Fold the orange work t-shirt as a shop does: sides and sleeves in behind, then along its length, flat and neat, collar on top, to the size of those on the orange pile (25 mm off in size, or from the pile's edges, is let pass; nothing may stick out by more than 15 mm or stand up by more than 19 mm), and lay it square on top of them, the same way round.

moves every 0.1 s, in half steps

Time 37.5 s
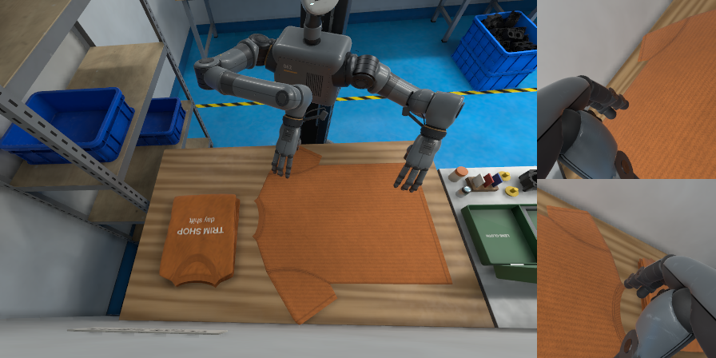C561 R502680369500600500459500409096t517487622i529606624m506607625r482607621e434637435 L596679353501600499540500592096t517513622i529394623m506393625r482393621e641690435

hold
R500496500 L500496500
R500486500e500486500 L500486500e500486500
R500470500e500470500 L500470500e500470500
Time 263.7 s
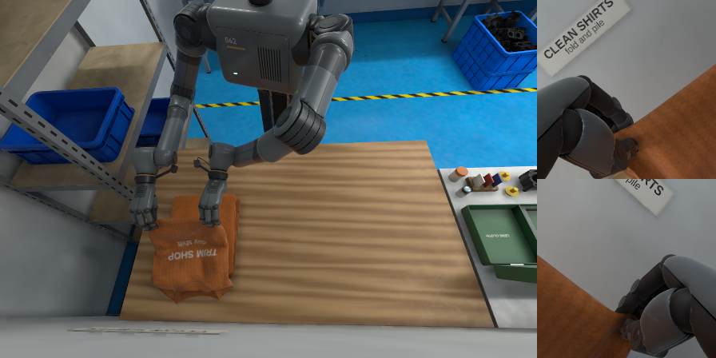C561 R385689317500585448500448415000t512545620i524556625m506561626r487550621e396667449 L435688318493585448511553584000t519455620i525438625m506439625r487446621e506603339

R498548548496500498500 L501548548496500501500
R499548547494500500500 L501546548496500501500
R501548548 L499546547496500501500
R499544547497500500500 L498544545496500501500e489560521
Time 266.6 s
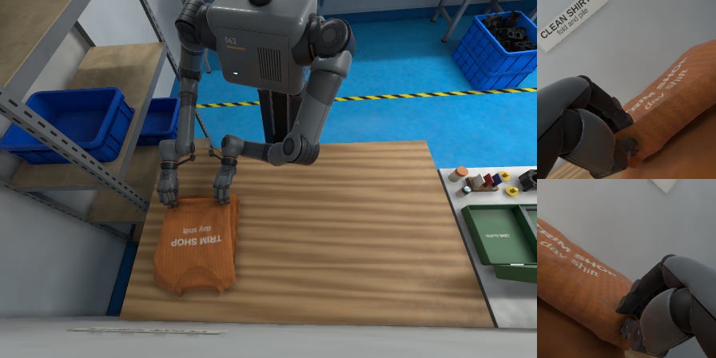C561 R385717348500584446499446416000t512545620i524556625m506561627r487550621e400663477 L435717348493584446511554583000t519455620i525438625m506439625r487446621e509648358

R501504510514500501500 L501504510514500498500
R500504511517500501500 L501504510517502498500
R500504511517500501500i498475488 L501504510517502498500
R501504513517502501500 L501504510516500496500t503471483
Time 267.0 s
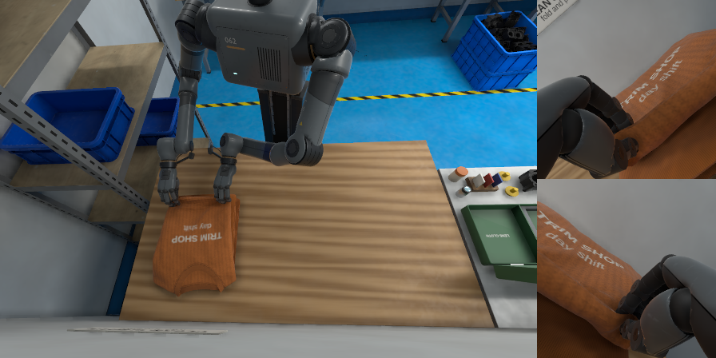C561 R385719350499589455500455411000t512545620i524556625m506561627r487550621e400663477 L435718350494589455512545588000t519455620i525438625m506439625r487446621e512648357

R501502513516502499500r500499500 L501504510517500498500
R500504511516500499500t510531482 L501502510517500498500
R500506511517500501500m500482491 L501502510516502496500
R501504510516502499500 L500504508514502498500
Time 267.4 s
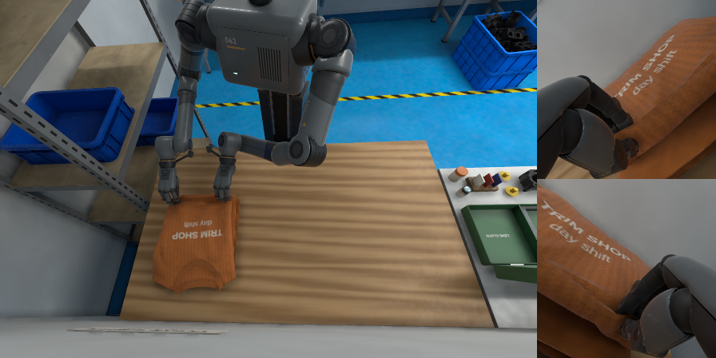C561 R385720353499595467499467405000t512545620i524555625m506561627r487550621e400663477 L435720353496595468514532594001t519455620i525438625m506439625r487446621e514648356

R501504510514502498500r500499500 L500504508513500499500m500514493
R500504508513500499500 L501504507511500498500
R501504507511500500500 L501502507510500499500
hold
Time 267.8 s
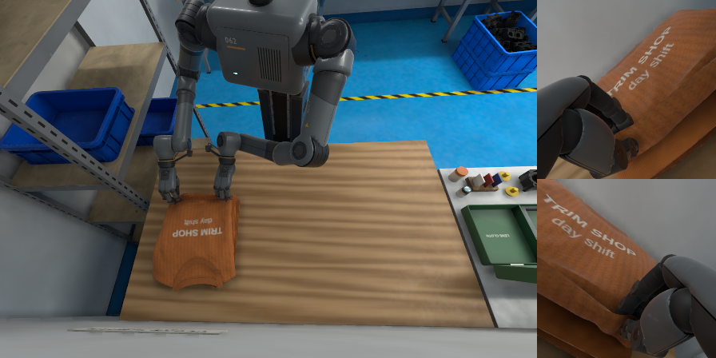C561 R385720355499597475498475403000t512545620i524555625m506561626r487550621e399663476 L435720355496597475514525596001t519455620i525438625m506439625r487446621e516648355

hold
hold
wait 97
R498502504503500500500t510531482 L500500500503500497500m500514494
R497502506504500499500t508523489i499482491m500485493r500501500 L500500503506500497500t502479490i498521492m500511496r500499500
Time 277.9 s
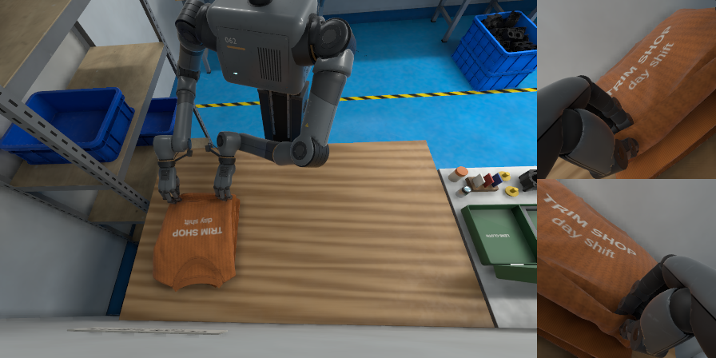C561 R385720355499597476498476403000t512545620i524555625m506561626r487550621e398663476 L435720355497597476514524596001t519455620i525438625m506439625r487446621e516648355

R498502507506498500500t506504499i500495497m500494496r499507500 L501500504507500499500t499498499i499509497m500503498r499494500
R500502506507498499500t505493503i500502499m500497498r499508500 L501500504506498500500t498510503i500502499m500501499r499493499
R498502504507500499500t505485503i501508500m500502498r499508500 L500500503504498499500t498516503i500497499m500496499r499491499
R498500504506500500500t504489503i500504500m500499499 L500500503506498497500t498512502i500499499m500499499r500497500
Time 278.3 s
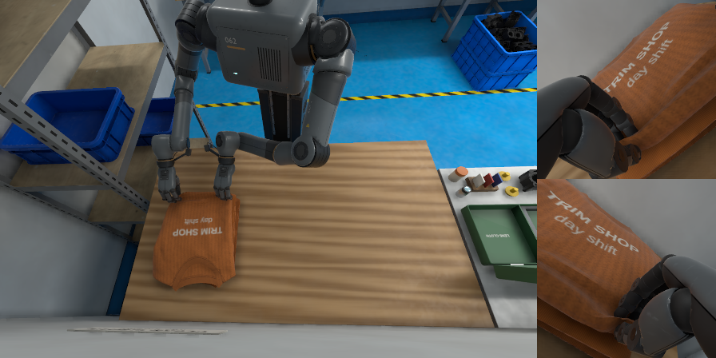C561 R385720356500598480499480402003t515539623i524557624m506560625r487556621e396662476 L435720356497598480513520597007t518462623i525439625m506439625r486440621e516648355

R500498503506500500500t503487501i501509500m500505499r499508500 L501500501507498499500t499514501i501493500m500493500r499494500
R500498503506500500500t500497500i500505500m500502499r500504500 L501500501506500500500t500503500i500498500m500498500r500498500
R500498503506500500500t499495499i501507500m500508499r499508500 L501498501506500500500t500504500i501494501m500494501r499494500
R498498504506498500500t499500499i500502500m500503500r500503500 L500498503506498500500t500500499i500498500m500498500r500497500
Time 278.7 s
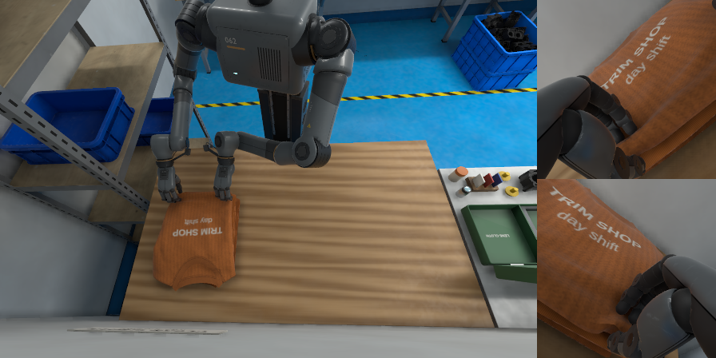C561 R385720357500599485499485401022t518527624i525566624m506565624r486564621e395661476 L435720356498599485512515598025t517474624i525433625m506433624r486434621e517648354

R498498507506498500500t499496500i500504500m500505501r499506500 L500500508504498499500t500504500i500495500m500495500r500495500
R500498511506498500500 L501500516506498497500t500501500i500499500m500498500r500498500
R501500516506500500500t500495500i500504500m500504500r500505500 L502498517507498499500t500504500i500496500m500496500r500496500e497500500
R499500517506500500500t500498500i500502500m500502500r500502500 L502498517506500500500t500502500i500498500m500498500r500498500
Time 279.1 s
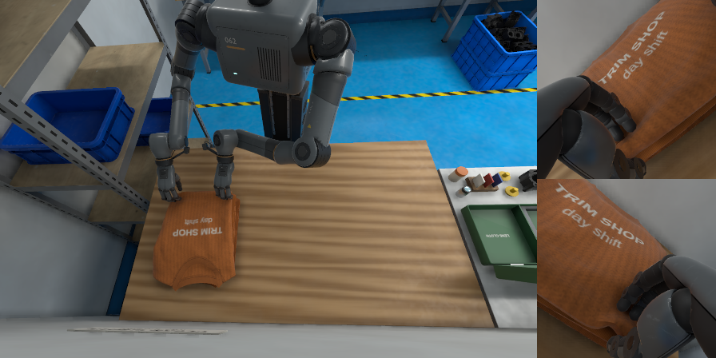C561 R384720360500599489500489401030t517524624i526570624m506570625r485570621e394660476 L435720359499599490511510599031t517477624i526429625m506429625r485429621e517648355

R498500515507498499500t500496500i500504500m500504500r500504500 L501500516506500500500t500504500i500496500m500496500r500496500
R499500514507498499500t500498500i500502500m500502500r500502500 L501500516507498499500t500502500i500498500m500498500r500498500
R499500514t500496500i500503500m500503500r500503500 L501500516t500503500i500497500m500497500r500497500
R498500515503498500500 L502500514503500500500
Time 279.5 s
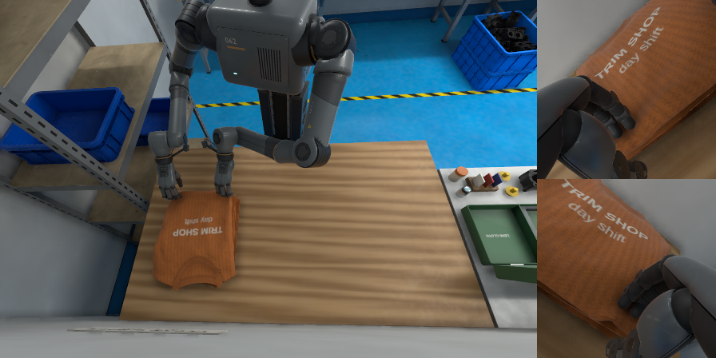C561 R384720363500600493501493400036t517521624i526573625m506574625r485573621e392658478 L436720362500600493510507599038t517480624i526426625m506425625r485426621e517649356

R498498515503498500500t500497500i500502500m500502500r500503500 L502498514503500500500t500502500i500498500m500498500r500498500
R499498514503498500500t500498500i500502500m500502500 L501498513504500499500t500502500r500498500
R499500514503498500500t500498500i500502500m500502500r500502500 L501500513i500499500m500499500
R499498514503498500500 L501498513503500500500
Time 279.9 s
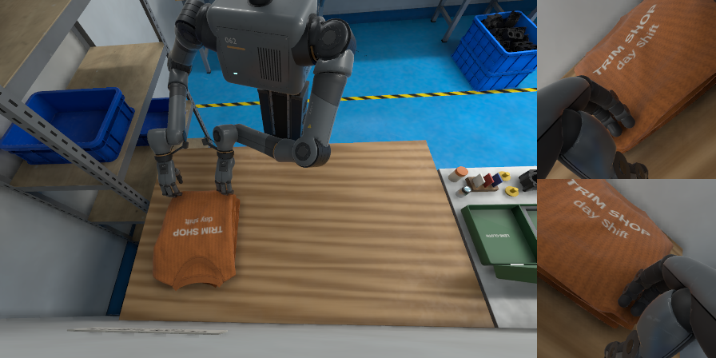C561 R384720366500600495502495400043t517517624i526576625m506576625r485576621e391656480 L436720366500600496510504599043t516483624i526424625m506423625r485423621e517650356

R501488510504500499500 L501488510503500500500
R501478507 L501478504503500500500
R500474503503500500500 L501474501503500500500e500490492
R500474503504500502500 L500474503e499488490
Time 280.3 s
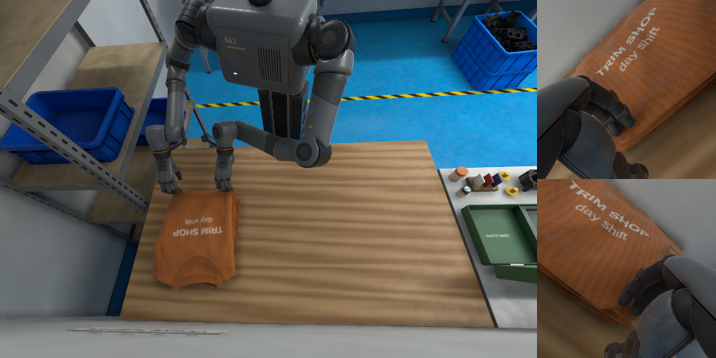C561 R384716368500600498502498400044t517517624i526577625m506577625r485577621e389654481 L436716367500600498510502599043t516483624i526423625m506422625r485423621e518649355

R500472503 L500474506504500499500
R500476506503500500500 L501474504
R500484503 L501484501
R500494500
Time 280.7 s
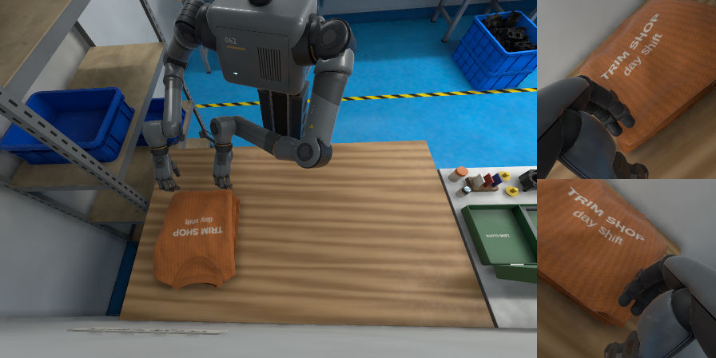C561 R384711369500600500502500400044t517517624i526577625m506577625r485577621e388652482 L436711368500600500510500599043t516483624i526423625m506422625r485423621e518648354

hold
hold
hold
R500490494501498499500 L504490496500504500500m500501500
R498480489503494500500 L509480489503506500500
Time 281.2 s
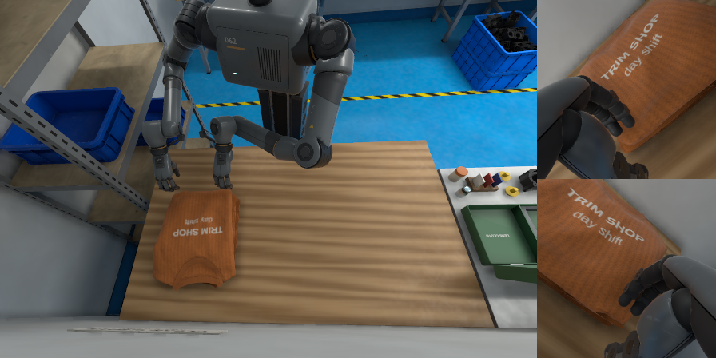C561 R384710369500600500503500400044t517517624i526577625m506577625r485577621e387652481 L436710368500600500511500599043t516483624i526423625m506422625r485423621e519647354

R496474484503494500500 L514474482503508500500
R497472481503494500500 L516472482503510500500
R497468479503492500500 L516468482503510500500
R495464477504490502500 L518464478501512499500
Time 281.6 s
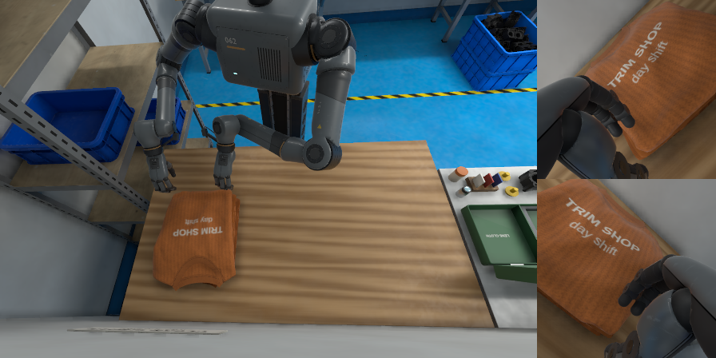C561 R383704365500600503508503400044t517517624i526577625m506577625r485577621e382650477 L440704364500600502518498598043t516483624i526423625m506423625r485423621e525643349

R494462476504490502500 L519462477501514499500e532466473
R495460474506490500500 L519460477504512499500e534464475
R495458474506490500500 L521460475504512499500e536464478
R495458474503490500500 L522458474504514499500
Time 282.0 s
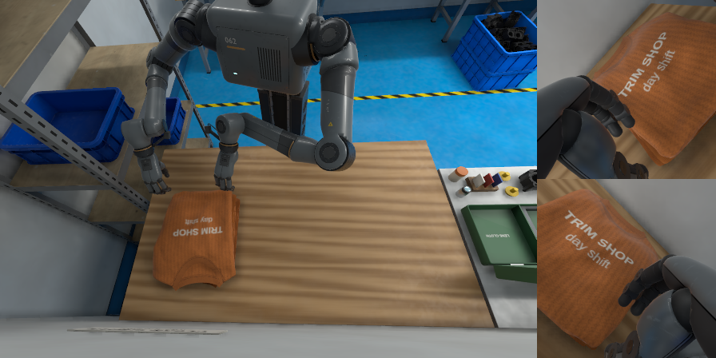C561 R382695359499600506516506401044t517517624i526577625m506577625r485577621e376647469 L444695359501600504528495596043t516483624i526423625m506423625r485423621e532636344

R495458474503490500500 L522456474503514500500
R494458473504490502500 L522458477501514499500
R494458473506490500500 L521460475503514497500
R495460474506490500500 L521460475503514497500
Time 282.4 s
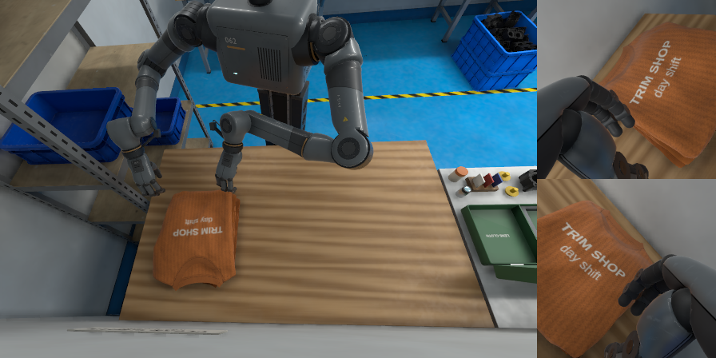C561 R381686354498600509523510403044t517517624i526577625m506577625r485577621e371644461 L449686354503600506538493592043t516483624i526423625m506423625r485423621e542628341

R495462477504492502500 L519462477504512499500
R497464479503492500500 L518464478504512499500e533464494
R497466479503492500500 L518466481501512499500e529464496
R495468480504492502500 L515468484501510499500e527468497
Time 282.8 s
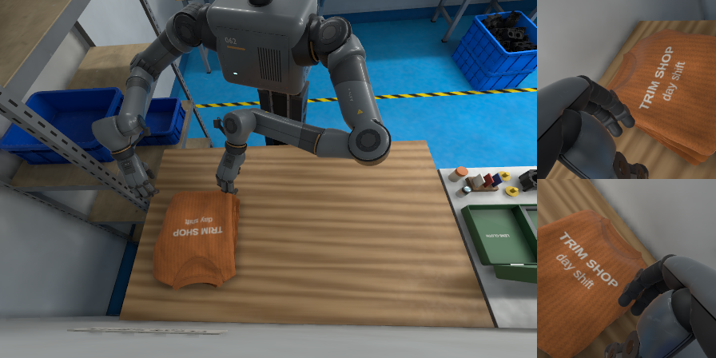C561 R380678349497599512529512405044t517517624i526577625m506577625r485577621e368641453 L453678349504600508547491588043t516483624i526423625m506423625r485423621e549620340

R496474484501494501500 L512474484501508499500
R499480487501496501500 L511478485501506499500
R499488493
R499494499500498500500 L501496499
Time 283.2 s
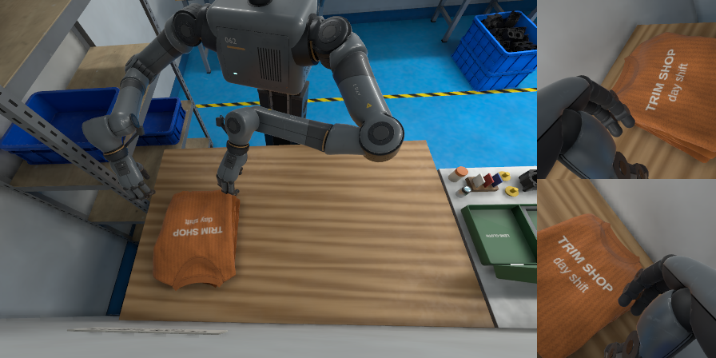C561 R379673346495599513533514407044t517517624i526577625m506577625r485577621e367639449 L455673346506599509550489586043t516483624i526423625m506423625r485423621e553616340

hold
hold
hold
hold
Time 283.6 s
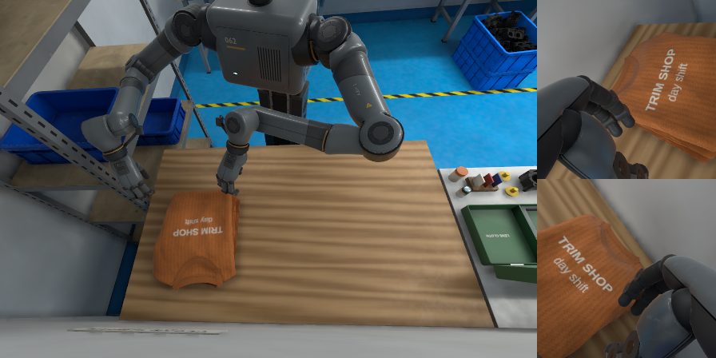C561 R379673346495599513533514407044t517517624i526577625m506577625r485577621e367639449 L455673346506599509550489586043t516483624i526423625m506423625r485423621e553616339

R501504499 L501504501
R500514500e501516499 L501514501e503512500
R500528500e501532499 L500528500e503528500
R500542500e500540500 L500542500e501540501
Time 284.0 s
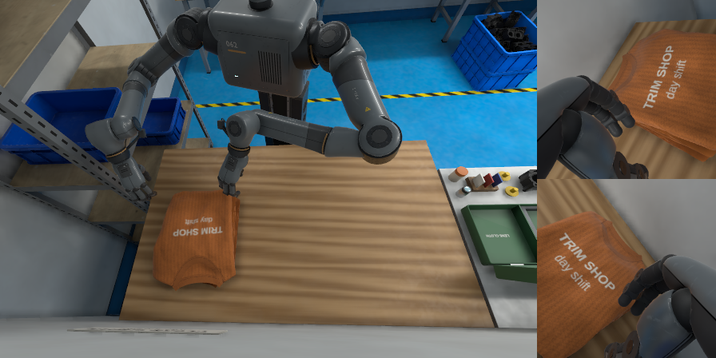C561 R379678346495599513533514407044t517517624i526577625m506577625r485577621e367642449 L455678346506599509550489586043t516483624i526423625m506423625r485423621e553619340

R500548500e501542501 L500548500e501544501
R500544500e500540500 L500544500e501540501
R500542500e500540500 L500542500e500540500
R500538500e500540500 L500538500e500540500
